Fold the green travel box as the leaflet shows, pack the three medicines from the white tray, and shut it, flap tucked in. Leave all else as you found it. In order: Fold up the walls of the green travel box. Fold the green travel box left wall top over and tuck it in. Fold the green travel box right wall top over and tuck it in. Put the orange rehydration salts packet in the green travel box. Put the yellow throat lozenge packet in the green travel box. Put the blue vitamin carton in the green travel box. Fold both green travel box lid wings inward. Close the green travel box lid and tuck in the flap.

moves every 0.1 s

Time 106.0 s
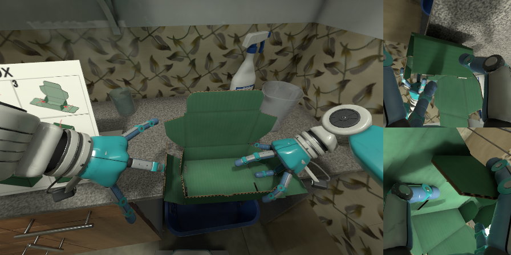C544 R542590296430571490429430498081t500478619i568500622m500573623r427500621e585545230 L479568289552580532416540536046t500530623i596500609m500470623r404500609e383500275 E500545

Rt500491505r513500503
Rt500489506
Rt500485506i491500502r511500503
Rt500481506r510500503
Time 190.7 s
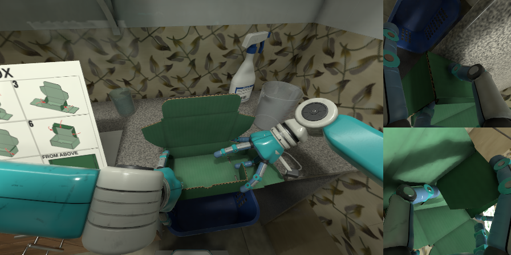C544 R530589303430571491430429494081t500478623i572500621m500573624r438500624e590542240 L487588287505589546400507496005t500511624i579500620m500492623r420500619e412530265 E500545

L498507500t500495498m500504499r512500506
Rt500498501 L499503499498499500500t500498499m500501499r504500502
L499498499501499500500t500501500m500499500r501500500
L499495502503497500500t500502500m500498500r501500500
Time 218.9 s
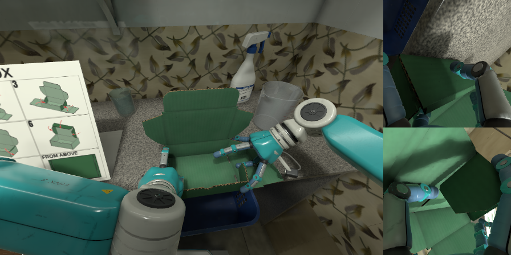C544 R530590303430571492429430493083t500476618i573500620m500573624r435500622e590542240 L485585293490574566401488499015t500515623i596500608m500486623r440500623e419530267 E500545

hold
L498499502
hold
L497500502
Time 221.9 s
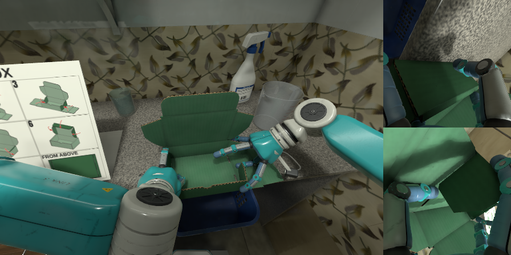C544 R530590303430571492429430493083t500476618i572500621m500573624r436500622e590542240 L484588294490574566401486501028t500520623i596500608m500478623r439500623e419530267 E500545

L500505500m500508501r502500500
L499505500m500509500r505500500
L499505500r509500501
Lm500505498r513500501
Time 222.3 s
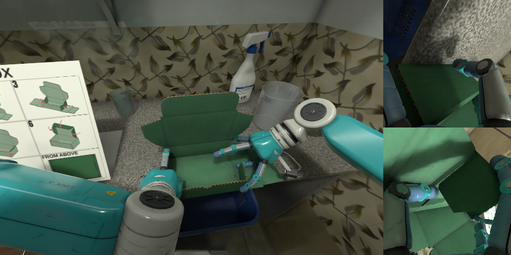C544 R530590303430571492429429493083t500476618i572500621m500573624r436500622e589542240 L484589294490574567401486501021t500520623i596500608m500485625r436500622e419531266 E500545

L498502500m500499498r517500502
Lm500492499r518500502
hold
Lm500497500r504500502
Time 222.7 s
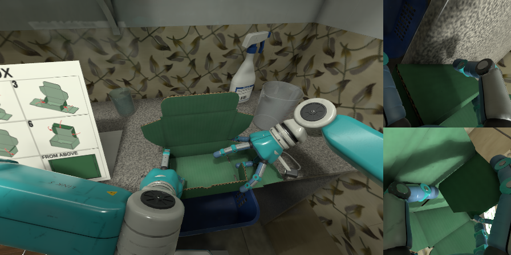C544 R530590303430571491429429493083t500476618i572500621m500573624r436500622e589542240 L484590294490574567401486502027t500520623i596500608m500480624r440500622e419531266 E500545

Lm500501499r504500502
Lm500505499r504500503
Lm500509500r507500503
Lr509500503
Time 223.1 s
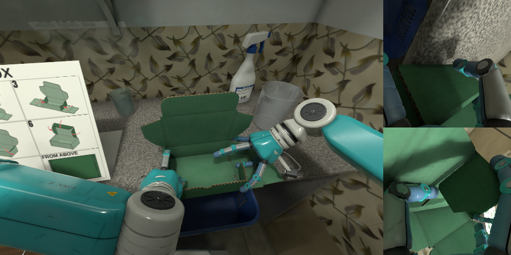C544 R530590303430571491429429493083t500476618i572500621m500573624r436500622e589542240 L484590294490574567401486502026t500520623i596500608m500480624r438500624e419531266 E500545

Lm500507500r511500502
Lr511500501
Lr509500500
Lr506500499
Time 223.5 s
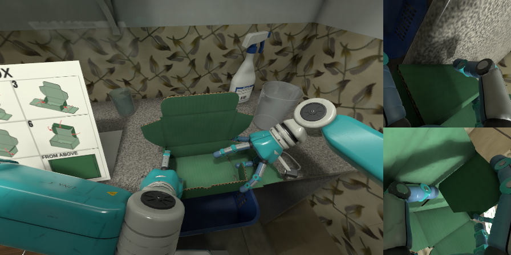C544 R530590303430571491429429493083t500476618i572500621m500573624r436500622e589542240 L484590294491574567401486502022t500520623i596500608m500484625r440500624e420531266 E500545

Lr504500499
hold
hold
hold
L497498500
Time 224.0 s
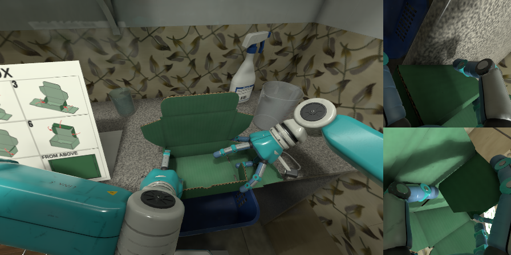C544 R530590303430571491429429493083t500476618i572500621m500573624r436500622e589542240 L484590294490574566401486502022t500520623i596500608m500484625r439500622e419531266 E500545

L497495500500498499500e498497503
L497493500500496497500
L497493501501494496500
L497495501
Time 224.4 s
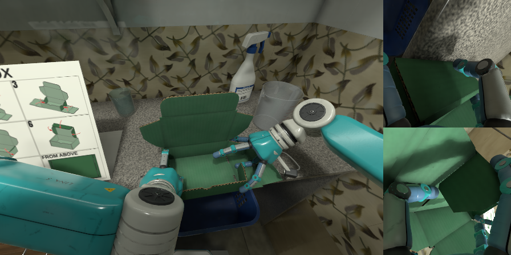C544 R530590303430571491430429493083t500477618i572500621m500573624r437500622e589542240 L484588293491575566401489498023t500520623i596500608m500483626r443500623e419530267 E500545

hold
hold
Lm500501500r494500500
Lm500500501
Lm500501500r494500500
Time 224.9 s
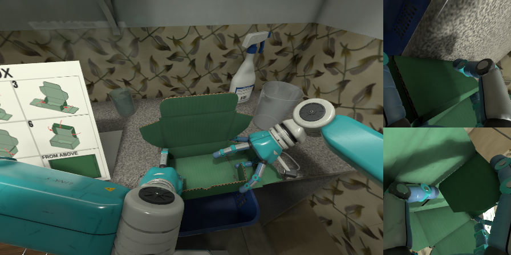C544 R530590303430571491430429493083t500476618i572500621m500573624r437500622e589542240 L484588294490575566401489497025t500520623i596500608m500481627r439500623e419530267 E500545

Lm500502499r494500500
Lr495500500
hold
Lr497500500
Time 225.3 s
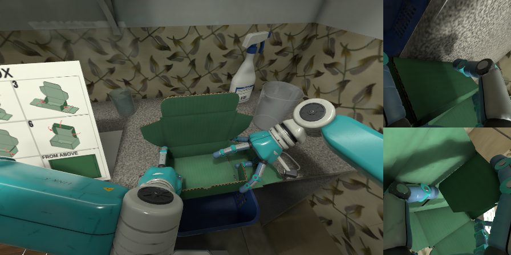C544 R530590303430571491430429493083t500476618i572500621m500573624r437500622e589542240 L484588294490574566401490497026t500520623i596500608m500481627r433500623e419530267 E500545

Lr499500500
hold
Lr501500500
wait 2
L499497500
L498495500
L498494500
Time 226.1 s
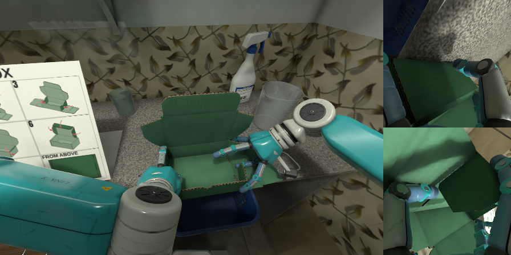C544 R530590303430571491430429493083t500477618i572500621m500573624r437500622e589542240 L483587294490574566401490496026t500520623i596500608m500480627r433500623e418530267 E500545

L499495500m500503499
L499496500
hold
hold
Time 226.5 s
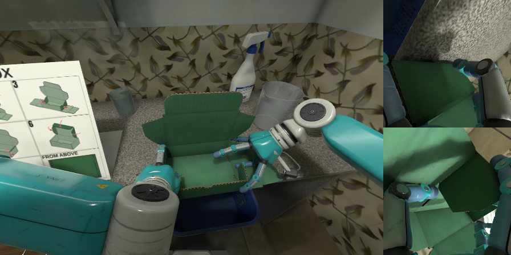C544 R530590303430571491430429493083t500477618i572500621m500573624r436500622e589542240 L483586294490574566401490496027t500520623i596500608m500479627r433500623e418530267 E500545

hold
Lm500508496r506500500
Lm500515495
Lm500515495r506500500
L500499500r504500500
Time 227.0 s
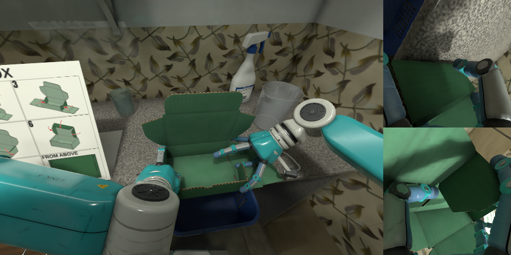C544 R530590303430570491430429493083t500477618i572500621m500573624r436500622e589542240 L483586294490574566401490496025t500520623i596500608m500481626r438500623e418530267 E500545

L500499500500500500500r505500500
L499499500r507500500
Lr508500500
Lr509500501
hold
Lr508500502
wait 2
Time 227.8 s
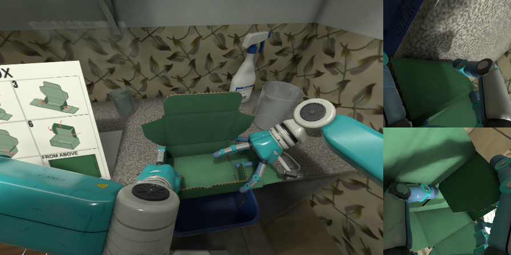C544 R530590303430571491430429493083t500477618i572500621m500573624r436500622e589542240 L483586294490574566401490496024t500520623i596500608m500482626r442500623e418530267 E500545

L499501499500501501500
L499503499
L499504500499501501500
L500504500
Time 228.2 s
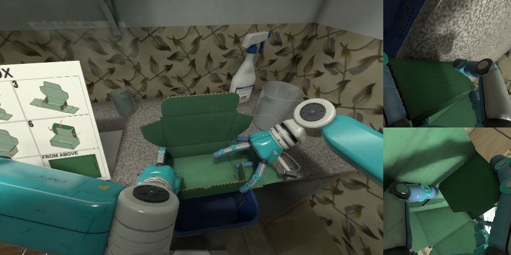C544 R530590303430571491430429493083t500476618i572500621m500573624r437500622e589542240 L483587294490574566401489497024t500520623i596500608m500482627r442500623e418530267 E500545

L500504500r497500500
L500505499r496500499
L500506500r495500499
L499506500r499500499
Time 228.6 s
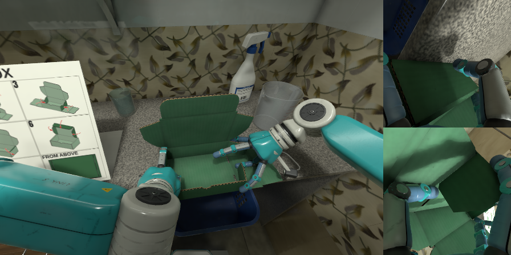C544 R530590303430571491430429493083t500476618i572500621m500573624r437500622e589542240 L483589294491574567401490498021t500520623i596500608m500485625r436500622e418530267 E500545

Lr503500501
Lr509500502
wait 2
L497503499497499500500r506500502
L497503499495499499500r510500502
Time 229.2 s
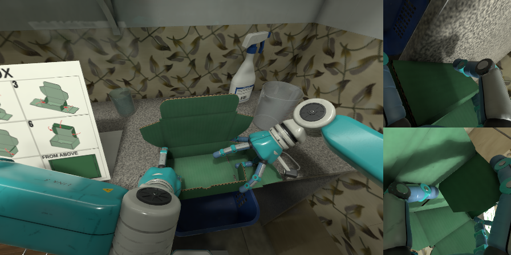C544 R530590303430571491430429493083t500476618i572500621m500573624r437500622e589542240 L484589294491574566401490498020t500520623i596500608m500486625r436500622e418530266 E500545

L497504499494498499500r515500503
L496504499494498499500r519500503
L496505499493498499500
L495505499493498499500
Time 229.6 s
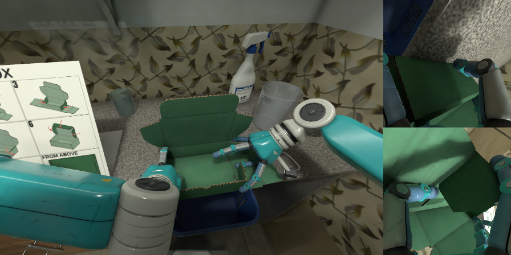C544 R530590303430571491430429493083t500476618i572500621m500573624r437500622e589542240 L484589294492578562400492498019t500520623i596500608m500488625r435500622e417530267 E500545

hold
hold
L495504499498498500500
L495502499499498500500
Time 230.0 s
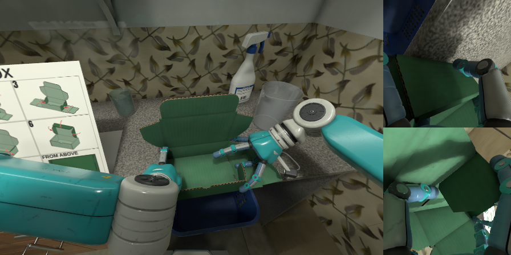C544 R530590303430571491430429493083t500476618i572500621m500573624r437500622e589542240 L484589294493579561400493498018t500520623i596500608m500488625r435500622e417530267 E500545

L494500499500498501500
L494498498501498501500
L495498498502498501500
L495497498502498501500
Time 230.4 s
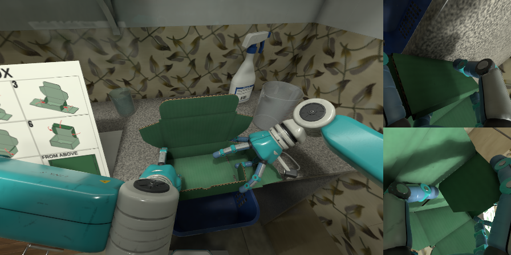C544 R530590303430571491430429493083t500476618i572500621m500573624r437500623e589542240 L484588294492577563400492497019t500520623i596500608m500487625r441500624e417530267 E500545

L496496498503498500500
L496496499503498500500r498500499
Lr494500497
Lr489500496
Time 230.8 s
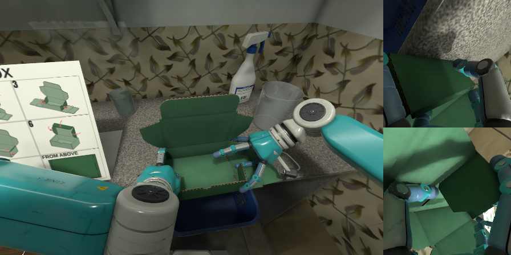C544 R530590303430571491430429493083t500476618i572500621m500573624r437500622e589542240 L483586294491574566400492496022t500520623i596500608m500485626r444500624e418530266 E500545

Lr493500498
Lr499500500
Lm500493500r498500502
L499499499m500492499r499500502
